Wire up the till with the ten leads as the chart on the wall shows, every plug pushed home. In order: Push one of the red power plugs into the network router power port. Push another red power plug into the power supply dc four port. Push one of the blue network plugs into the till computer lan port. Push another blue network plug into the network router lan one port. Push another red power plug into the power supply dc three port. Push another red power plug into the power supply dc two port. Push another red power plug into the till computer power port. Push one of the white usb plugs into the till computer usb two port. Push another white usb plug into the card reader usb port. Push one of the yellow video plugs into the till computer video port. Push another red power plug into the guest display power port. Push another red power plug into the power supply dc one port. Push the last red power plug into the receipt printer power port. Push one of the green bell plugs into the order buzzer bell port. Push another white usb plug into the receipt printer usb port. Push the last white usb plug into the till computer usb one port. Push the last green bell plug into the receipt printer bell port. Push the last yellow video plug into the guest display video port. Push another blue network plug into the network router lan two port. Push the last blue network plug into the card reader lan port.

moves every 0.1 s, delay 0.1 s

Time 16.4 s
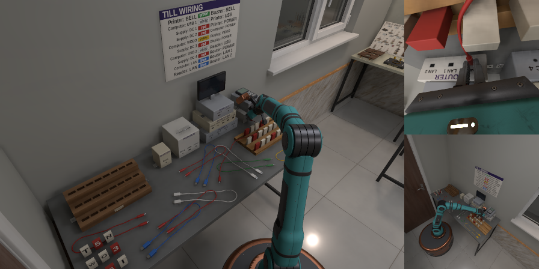C540 R573747580476583551424517437010

R506499489497500497500
R508499487495500496500
R508499488495500496500
R507499491
R505498493497501498500
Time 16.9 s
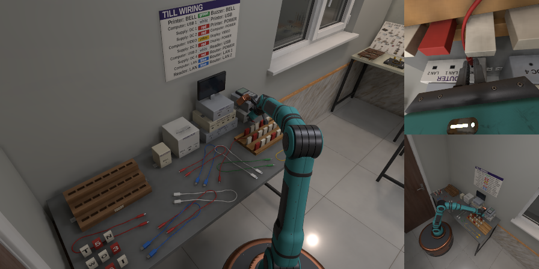C540 R575747576479586548425518436010

hold
hold
hold
hold
hold
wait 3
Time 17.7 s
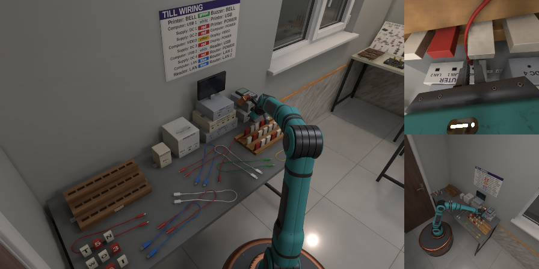C540 R576747575481587546425517436010

hold
R499499499502499501500
R499499500503499503500
R497499502505498507500
R496499503507498510500
R496499504508498511500
R496499504509499511500
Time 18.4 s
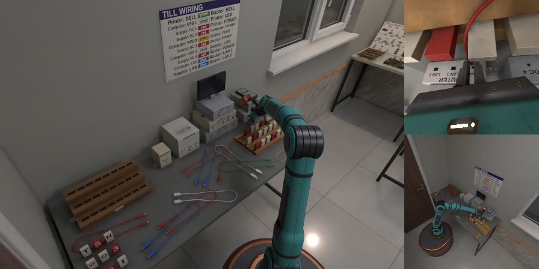C540 R575747576473582550425515436010

R497499503507499508500
R498498502505499506500
hold
R499499500502500502500
hold
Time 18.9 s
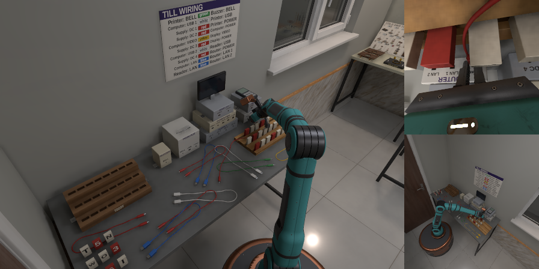C540 R575747577466576555424513436010

hold
hold
R500498499
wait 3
R499498499
R498498500
R497498501499500500500
R497498502
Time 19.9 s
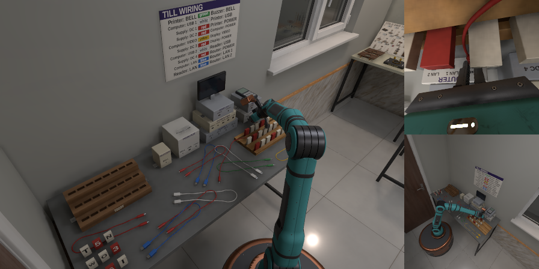C540 R574747578466576556424513436010

R496498503
R496498503
R496499503
R497499503
R497499502
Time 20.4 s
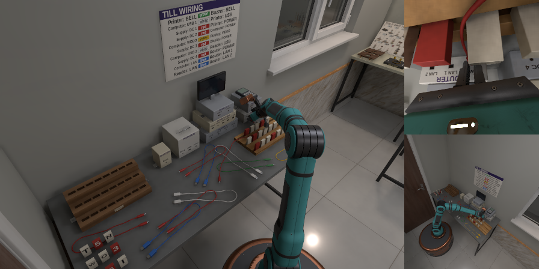C540 R573747579466576555424512436010

hold
R497499501
hold
hold
hold
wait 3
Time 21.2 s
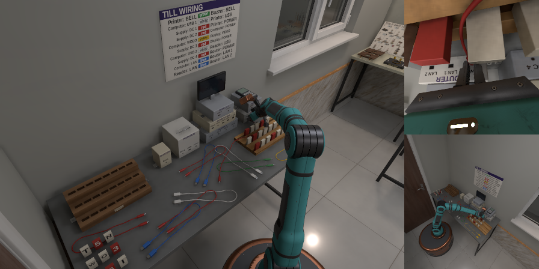C540 R573747579466576555424512436010

R497498500
R497498501
R498498501
R499499501
R497499500
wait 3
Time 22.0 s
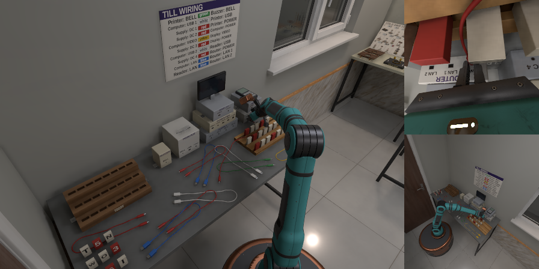C540 R573747579466577555424512436010

R498499501
hold
R497500500
R497501500
hold
R496500500
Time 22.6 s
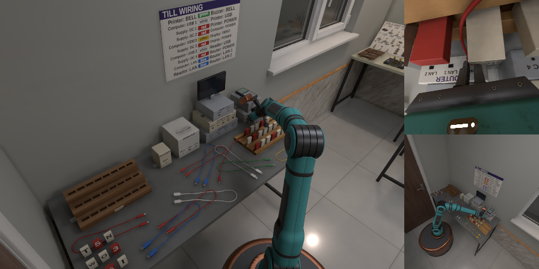C540 R573747579466576555424512436010

R496499499
hold
R496500499
R496499500
R496498500
R496497500
R497497500501499501500
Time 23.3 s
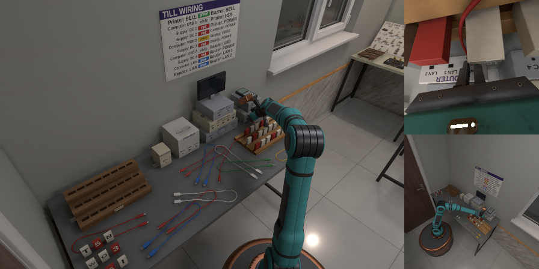C540 R573747579467577555424512437010

hold
R498497501
hold
R499497502
hold
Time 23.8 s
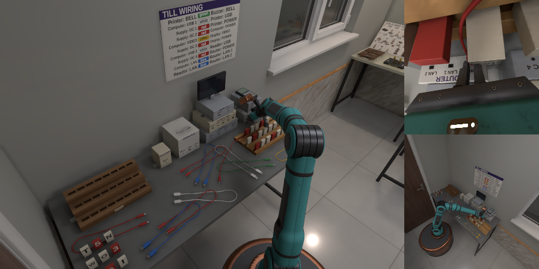C540 R573747579466576555424512436010

R498498502
R499499502
hold
hold
R499499500
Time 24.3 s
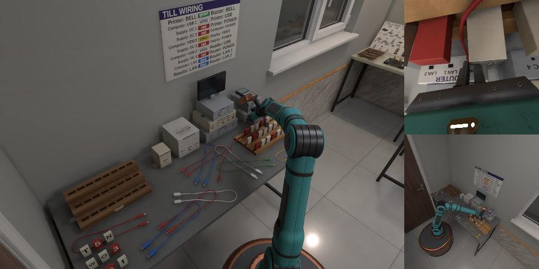C540 R573747580465576555424512436010

R498499500500500501500
hold
R498499501499500502500
R497499501
hold
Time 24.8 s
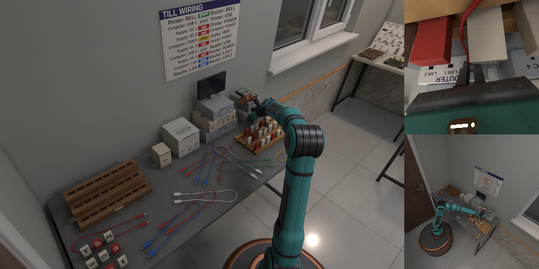C540 R573747580465576554424511436010

R498501501
R497501500
R497502499500500501500
R496502499
hold
R495501498
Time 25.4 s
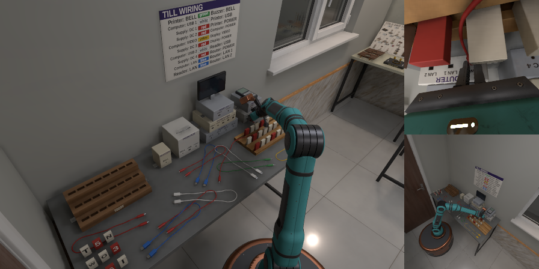C540 R573747580464576555424510436010

R494501498
hold
R494501498500499500500
R496500499500499499500
R497499500501498498500
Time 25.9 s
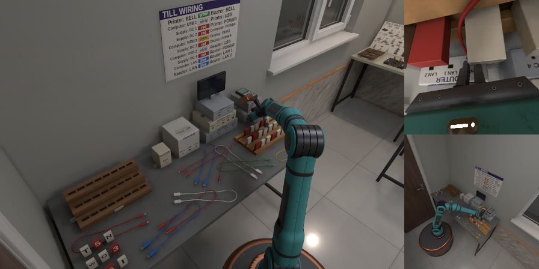C540 R573747580465576555423511437010

R499499501502498497500
R500498503503498497500
R501498504504499497500
R501497504504500497500
R498498502504500497500
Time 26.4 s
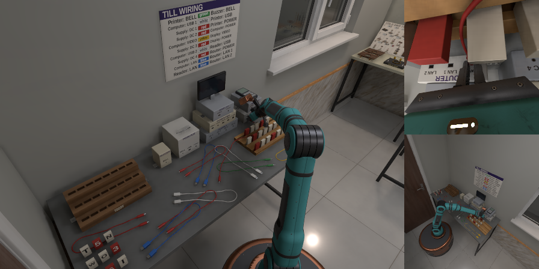C540 R573747580467576556425515436010

R498499501
R497499500502500500500
R498499500500500502500
R498499500499500503500
hold
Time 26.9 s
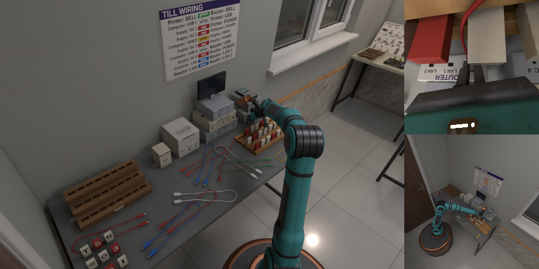C540 R573747580468576557425517436010

R497499501499500501500
hold
R496499501500499501500
R496499502500499501500
R495499502
